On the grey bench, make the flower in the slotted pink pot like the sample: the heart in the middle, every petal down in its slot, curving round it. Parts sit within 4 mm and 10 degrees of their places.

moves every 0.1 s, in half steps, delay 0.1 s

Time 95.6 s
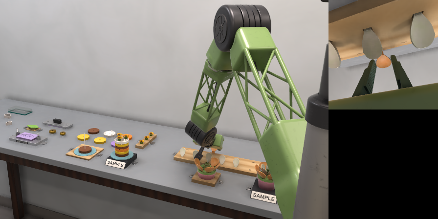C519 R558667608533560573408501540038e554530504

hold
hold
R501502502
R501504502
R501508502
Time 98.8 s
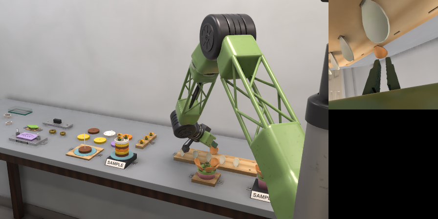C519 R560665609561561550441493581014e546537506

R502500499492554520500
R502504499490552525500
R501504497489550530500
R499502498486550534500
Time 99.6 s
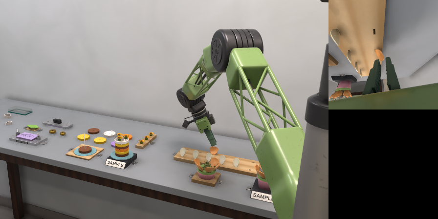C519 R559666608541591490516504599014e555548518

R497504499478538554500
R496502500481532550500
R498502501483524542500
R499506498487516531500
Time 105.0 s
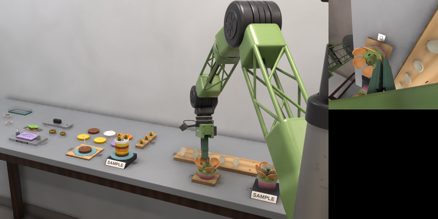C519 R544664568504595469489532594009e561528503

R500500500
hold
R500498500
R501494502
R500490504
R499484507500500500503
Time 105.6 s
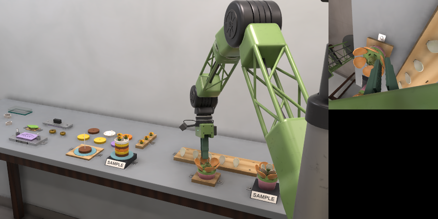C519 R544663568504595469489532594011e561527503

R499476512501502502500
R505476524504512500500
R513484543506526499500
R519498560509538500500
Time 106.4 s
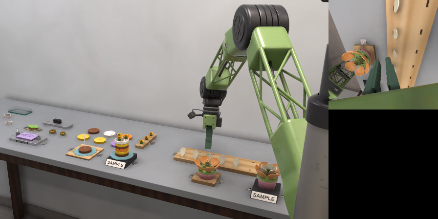C519 R548660584494597476523525594014e568531507

R506528521500518500500
R502520508500508500500
R501508502
hold
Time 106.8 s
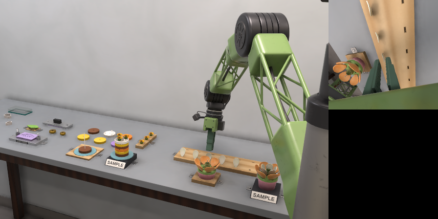C519 R550665590491597477538524589014e570536512

hold
R499508498
R498516496498500501500
R498520496
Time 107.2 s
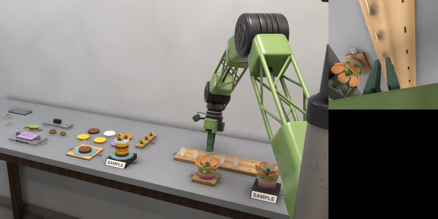C519 R550667590490597477538524589014e570536512

R500518496
R498512496
R499506498
hold
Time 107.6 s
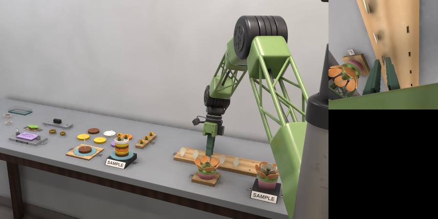C519 R550670589490597477538525589014e570538513

R500500500500500500486
hold
hold
hold
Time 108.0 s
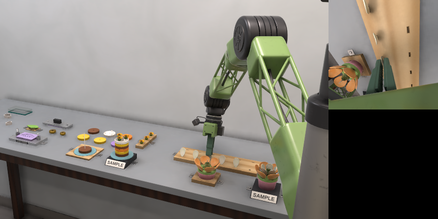C519 R550670589490597477538525589004e570538513

hold
hold
R500498500
R500484500
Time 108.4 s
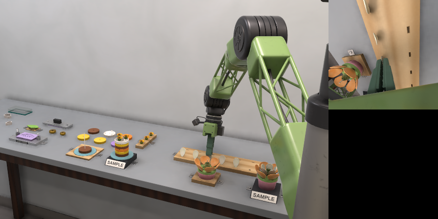C519 R550670589490597477538525589003e569538513

R501468497502500499500
R499450489504500500500
R496440475507500501500
R494436449509500500500
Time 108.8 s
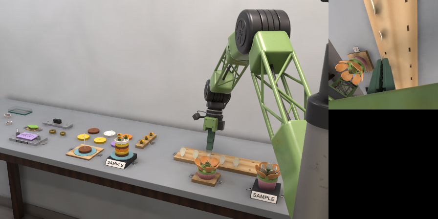C519 R550662587490597479538523590003e570533510

R492442426508500498500
R489462416507500496500
R487488417
R491514433498500496500
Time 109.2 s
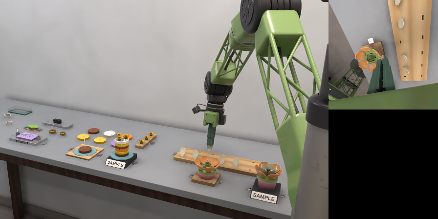C519 R548652571491599485538517591003e569517495

R495530455
R496534479
R499528494
R500518500
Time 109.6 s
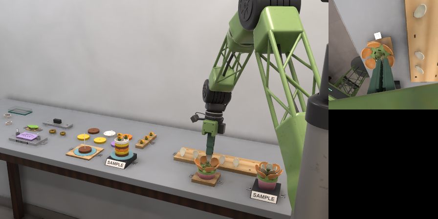C519 R547658563493599484539517591003e567515491

hold
hold
hold
hold
R500504500499502498500
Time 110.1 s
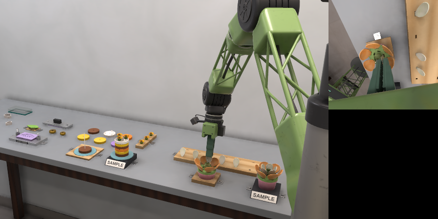C519 R547659563493599484539517591003e567516492

R500508500
R500508500
R500508500
R500508500
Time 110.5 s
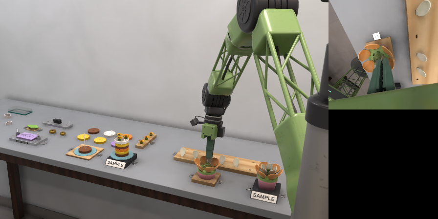C519 R547661563493598484540517590003e567516493

R500510500
R500508500
R500506500
hold
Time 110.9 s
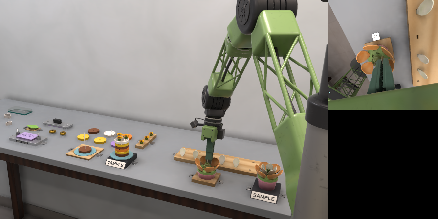C519 R547663563493598484540517590003e567517494

hold
R500500500500500500510
R500500500500500500504
hold
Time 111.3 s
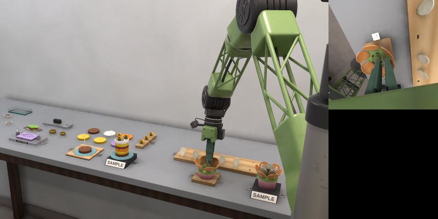C519 R547663563493598484540517590015e566517494

hold
hold
R500498500
R500496500
R501492502
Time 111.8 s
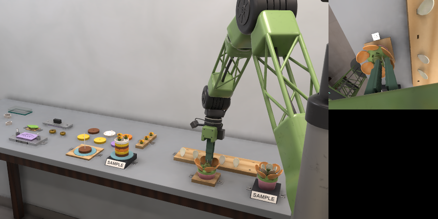C519 R547663563493598484540517590010e566517494

R502488504500500500504
R503478505
R505470511
R523476531499500503500
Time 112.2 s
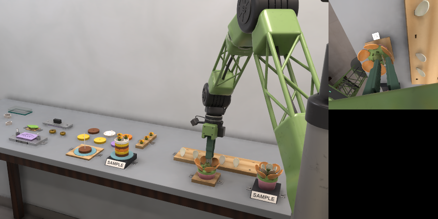C519 R547660564493599484540517590014e567516493

R541492553
R552508568497500504500
R553518570495500503500
R549528561495500503500
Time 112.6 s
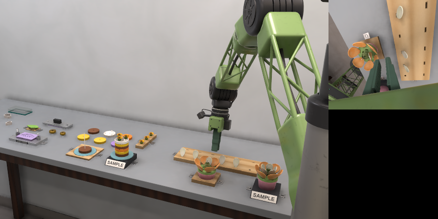C519 R554657574491598483539519590014e572520498

R537534546496498502500
R523530524496498500500
R510530511496500500500
R502518504
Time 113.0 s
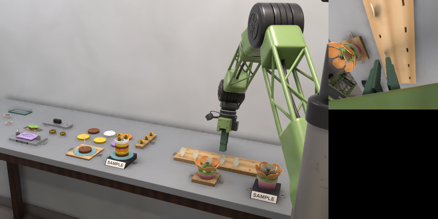C519 R563664584490597479538524589014e577530508

hold
hold
hold
R499508498
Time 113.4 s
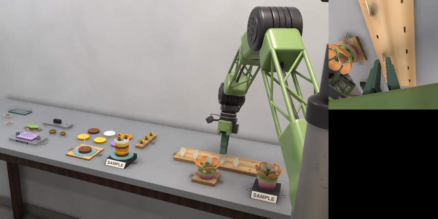C519 R563666584490597478538524589014e578531509

R498516496498500501500
R498518496
R500516496
R498510496
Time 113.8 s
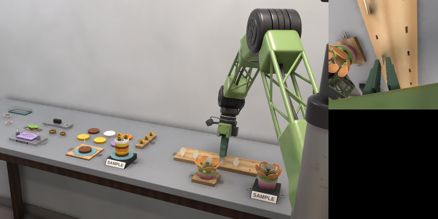C519 R563669584490597477538525589014e578533510

R499508498500500500486
hold
hold
hold
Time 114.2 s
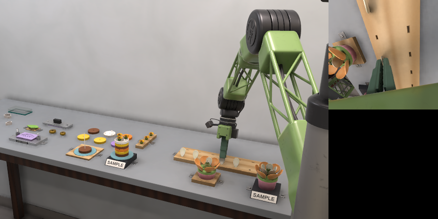C519 R563670583490597477538525589004e577533511

hold
hold
R500496500
R500482500502498499500
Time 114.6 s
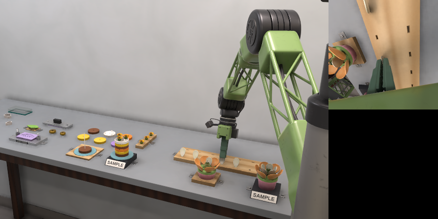C519 R563670583490597477538525589003e577533511

R497462499502496499500
R488444490507482501500
R478436478510464502500
R465438462511444499500
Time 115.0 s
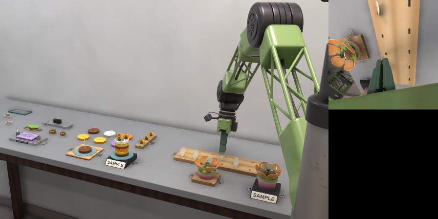C519 R561661582492598480529522593003e577528506

R455450456512426496500
R448466450510416497500
R449476447505414497500
R453492452501418497500
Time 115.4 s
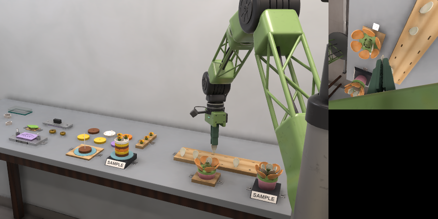C519 R551651572503599486474514595003e568517494

R455504455498426496500
R464520464496440497500
R474532475496458497500
R487538488496478497500
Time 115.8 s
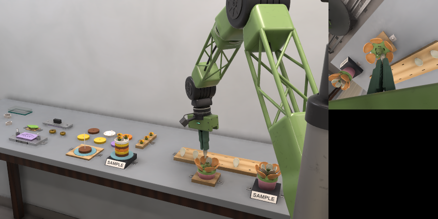C519 R542653563512599489430516570003e559513487

R496534496
R500520500
hold
R500500500
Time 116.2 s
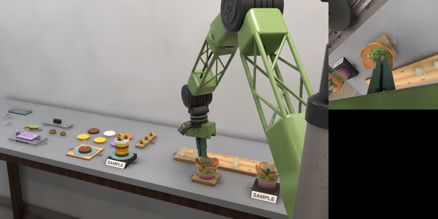C519 R541659562513598488427518566003e556516490

hold
R500502500
R502504499
R502508499499500498500
R500510500
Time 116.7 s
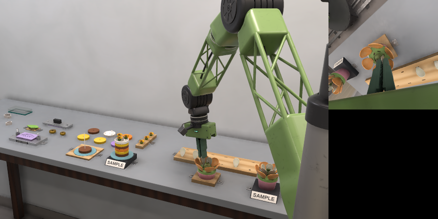C519 R542660562513598488427518566003e556516490

R500510500
R500508500
R500508500
R500506500
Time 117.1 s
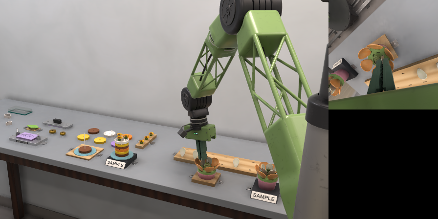C519 R541662562514598488427518566003e556517491

R500504500
R500502500
hold
hold
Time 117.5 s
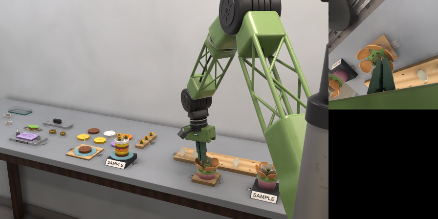C519 R542663562514598488427519566003e556518492

R500500500500500500510
R500500500500500500504
hold
hold
R500498500
